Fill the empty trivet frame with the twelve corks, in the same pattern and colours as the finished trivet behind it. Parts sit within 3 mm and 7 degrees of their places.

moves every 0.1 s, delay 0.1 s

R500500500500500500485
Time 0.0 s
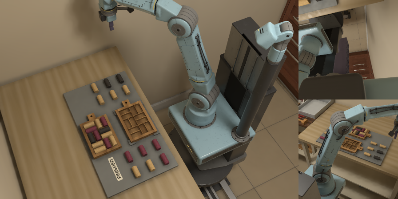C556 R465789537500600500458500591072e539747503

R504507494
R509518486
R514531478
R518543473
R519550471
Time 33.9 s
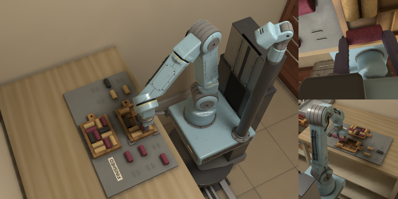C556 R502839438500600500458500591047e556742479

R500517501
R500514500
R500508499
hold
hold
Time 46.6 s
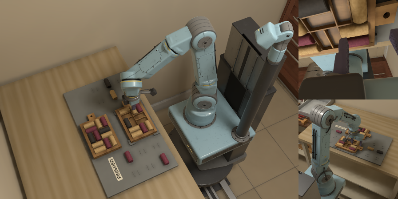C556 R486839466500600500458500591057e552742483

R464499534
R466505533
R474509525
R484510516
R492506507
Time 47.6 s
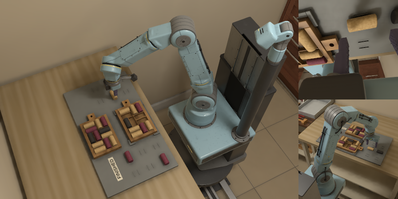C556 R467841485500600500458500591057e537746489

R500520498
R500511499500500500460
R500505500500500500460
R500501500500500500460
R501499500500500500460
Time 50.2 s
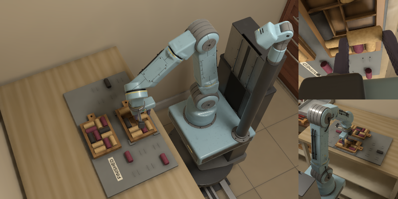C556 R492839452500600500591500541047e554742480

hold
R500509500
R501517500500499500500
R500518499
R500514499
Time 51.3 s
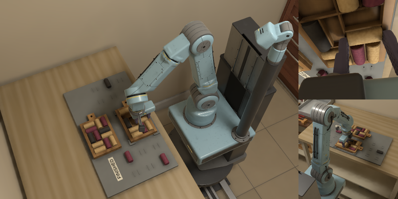C556 R492847452500600500591500542047e549743478

hold
hold
R500499500
R499492499
R497485501500499500500
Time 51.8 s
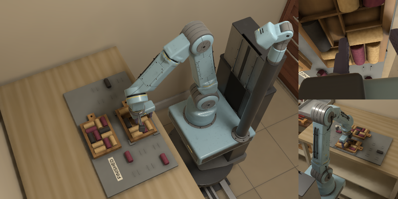C556 R492846452500600500590500543057e550743478

R490481512500490500500
R481480523500480500500
R476484530500472500500
R475489533500468499500
R474493536500465499500
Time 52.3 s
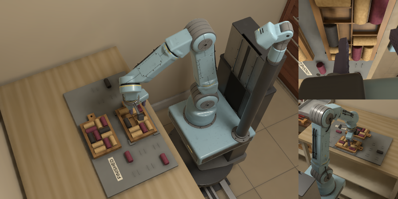C556 R485837460500600500576500565057e552743481

R475496537500464500500
R475499537500464500500e483504512
R475501538500465500500
R474503541500464500500
R475505542500463500500
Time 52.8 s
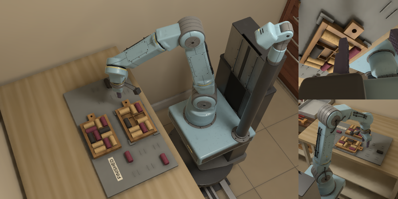C556 R472835480500600500519500598057e543745486

R475508542500463500500
R479510536500468501500
R486511526500477501500
R493508513500487500500
hold
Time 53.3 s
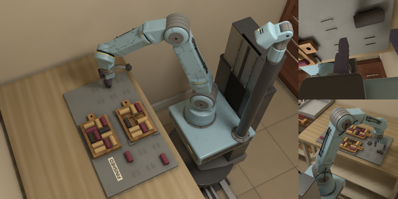C556 R460840501500600500460500592057e532749495

hold
hold
R500512499500501501500
R499523499500502501500
R499520499
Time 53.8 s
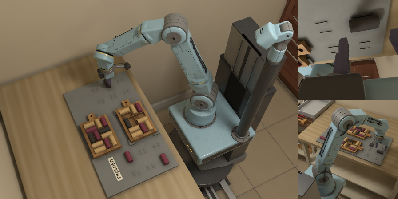C556 R460842501500600500457500590057e530750495

R500511500500500500460
R501504500500500500460
R500502500500500500460
R500500500500500500490
R500498500500500500490
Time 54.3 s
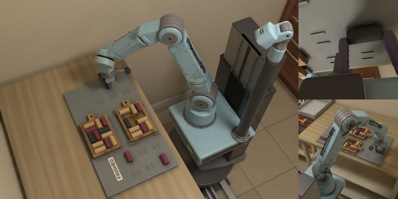C556 R459848501500600500458500591047e527751496

R500488500500500500490
R502476498500498500500
R511473489500490500500
R523476479500480499500
R533482471500469499500
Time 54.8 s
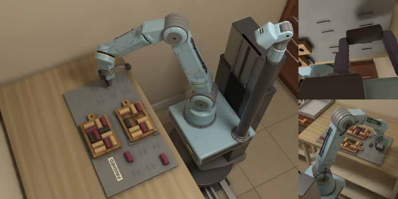C556 R461840499500600500452500588047e532748494

R538487467500462500500
R540492465500460500500
R538496466500460500500
R537499466500460499500
R537502466500460499500
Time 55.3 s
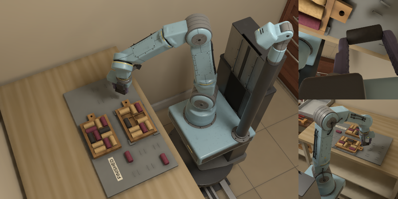C556 R481834482499600500407499537047e552743487

R535506467500460500500
R532509469499461500500
R524511476499470499500
R514510485500480499500
R506506493500490500500
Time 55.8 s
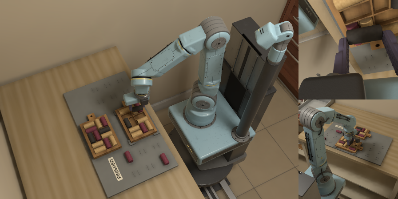C556 R499837464500600500405500467047e565741482

R502502498500497500500
hold
hold
R500500500
R500501500
R499508500500499500500
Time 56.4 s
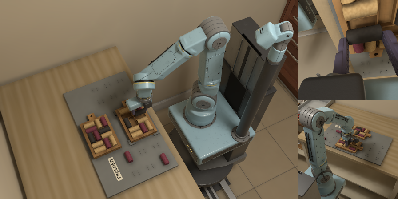C556 R500839463500600500409500459047e565741482

R498515501
R499517501
R500514500
R500508499
hold
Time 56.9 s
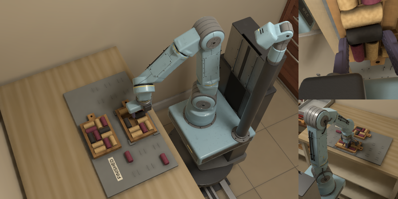C556 R500846463500600500409500458047e559742482

hold
R500500500499499500510
hold
R500500500500500500500
hold
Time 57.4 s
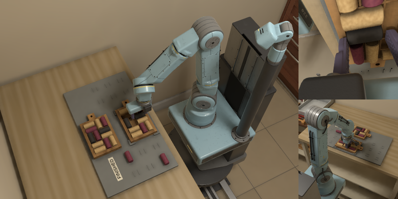C556 R500846463500600500410500457056e559742482

R500499500
R501492501
R503485499500502500500
R509481485500511500500
R515481470500520500500
